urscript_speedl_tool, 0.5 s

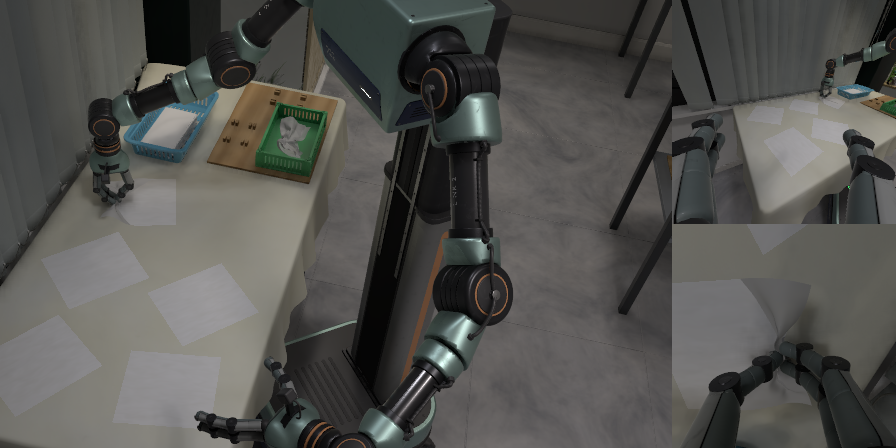R -408 1292 1408, 0 100 0, -99 0 -15, 0, tips 0 -10 146, 12 3 146, -12 2 147. L -42 1037 696, -75 23 62, 63 -1 77, 126, tips 0 75 145, 12 -74 147, -12 -74 147. Base. Camera 2064, 7 68 73, 99 -11 0

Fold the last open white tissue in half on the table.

speedl(in_tool([-0.002, -0.057, -0.066, -0.44, 0.00, 0.00]), a=5) # right
rq_move(255) # right
set_thumb([0.000, 0.000, 0.000]) # right
set_index([0.000, 0.000, 0.000]) # right
set_middle([0.000, 0.000, 0.000]) # right
speedl(in_tool([0.000, 0.001, -0.001, 0.00, 0.00, 0.00]), a=5) # left
rq_move(0) # left
set_thumb([0.000, 0.000, 0.000]) # left
set_index([0.000, 0.000, 0.000]) # left
set_middle([0.000, 0.000, 0.000]) # left
set_base([0.001, 0.000, -0.001])
